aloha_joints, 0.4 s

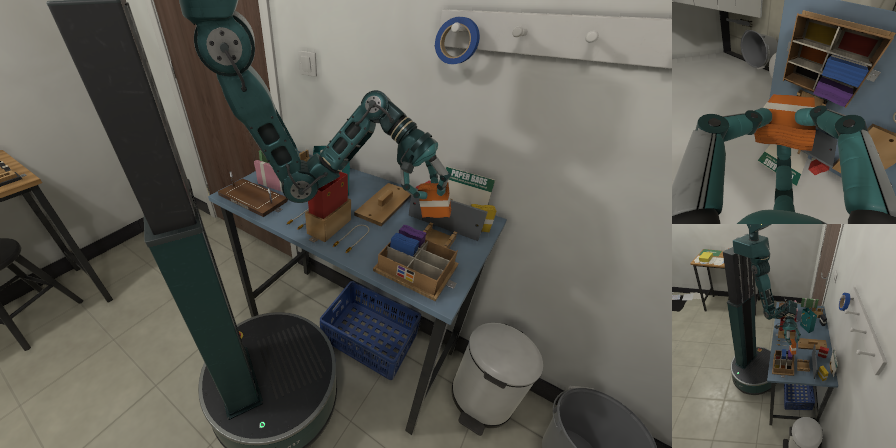R joints 14 13 125 -44 -89 -130, 475 -210 244, 36 -29 -89, -14 92 -36, 36, tips 0 -25 151, 20 12 150, -26 15 152. Torso joints 740. Base. Camera -41 -739 680, 34 72 -61, 90 -44 -2
[0.250, 0.235, 2.186, -0.776, -1.545, -2.268, 0.24, 0.000, -0.025, 0.151, 0.020, 0.012, 0.150, -0.026, 0.015, 0.152, 0.740, 0.000, 0.000, 0.000]

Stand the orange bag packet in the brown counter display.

[0.415, 0.314, 1.962, -0.733, -1.585, -2.224, 0.14, 0.000, -0.020, 0.149, 0.012, 0.007, 0.147, -0.012, 0.007, 0.147, 0.740, 0.000, 0.000, 0.000]
